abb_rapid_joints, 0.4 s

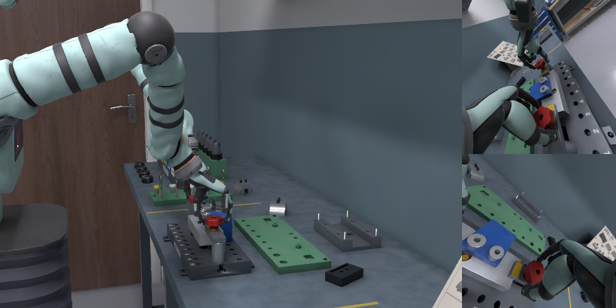R joints 116 33 -126 109 78 -64 146, 483 -85 112, -1 -1 -100, 97 -26 -1, 30, tips 12 10 104, 13 69 105, 6 37 59. L joints 114 45 -135 101 3 8 102, 482 90 113, -1 0 -100, -43 90 0, 30, tips 14 -10 104, 12 -69 105, 6 -36 60. Torso joints 310. Base. Camera 205 -1237 500, 26 94 -20, 96 -27 -1
T_ROB_R: MoveAbsJ [116.1,33.1,-125.8,109.2,78.4,-64.4,145.9], vmax, fine, tool0;
T_ROB_R: g_MoveTo 30.4;
T_ROB_R: Set_thumb [12.1,9.9,104.2];
T_ROB_R: Set_index [13.2,69.0,104.9];
T_ROB_R: Set_middle [5.7,36.8,59.1];
T_ROB_L: MoveAbsJ [114.3,44.8,-134.6,101.3,2.6,8.2,102.3], vmax, fine, tool0;
T_ROB_L: g_MoveTo 30.4;
T_ROB_L: Set_thumb [13.6,-9.9,104.3];
T_ROB_L: Set_index [12.5,-69.3,105.3];
T_ROB_L: Set_middle [5.6,-36.4,59.6];
Set_torso [309.7];
Set_base [0.0,0.0,0.0];

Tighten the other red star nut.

T_ROB_R: MoveAbsJ [112.5,46.0,-128.2,110.0,46.5,-25.8,98.2], vmax, fine, tool0;
T_ROB_R: g_MoveTo 31.1;
T_ROB_R: Set_thumb [11.8,9.0,104.1];
T_ROB_R: Set_index [13.1,69.0,104.9];
T_ROB_R: Set_middle [4.7,36.9,61.5];
T_ROB_L: MoveAbsJ [119.3,38.0,-134.2,113.1,49.6,-39.7,130.6], vmax, fine, tool0;
T_ROB_L: g_MoveTo 30.8;
T_ROB_L: Set_thumb [12.7,-9.2,104.3];
T_ROB_L: Set_index [12.5,-69.9,105.5];
T_ROB_L: Set_middle [5.6,-36.2,62.0];
Set_base [-0.1,0.0,0.0];
